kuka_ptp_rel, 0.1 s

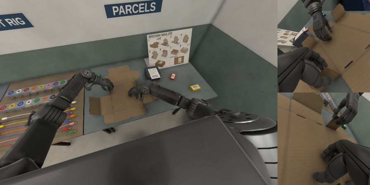R joints 25 31 -51 95 43 -50 -7, 471 -75 15, 1 1 -100, 64 77 1, 40, tips 13 13 104, 18 65 106, 3 65 105, -11 66 102, -23 68 92. L joints 52 21 -57 55 88 -70 -76, 561 99 61, 0 0 -100, 5 100 0, 25, tips 13 -20 104, 18 -57 105, 3 -58 105, -11 -57 102, -24 -59 92. Torso joints 856. Base. Head -16 58. Camera 116 -19 662, 50 -14 -85, -27 -96 0

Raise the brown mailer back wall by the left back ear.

R: GRIP(25.4)
L: GRIP(17.4)
L: SET_thumb({thumb_x 0.0, thumb_y -1.2, thumb_z 0.0})
L: SET_index({index_x 0.0, index_y 1.4, index_z 0.0})
L: SET_middle({middle_x 0.0, middle_y 1.3, middle_z 0.0})
L: SET_ring({ring_x 0.0, ring_y 1.6, ring_z 0.0})
L: SET_little({little_x 0.0, little_y 1.6, little_z 0.0})
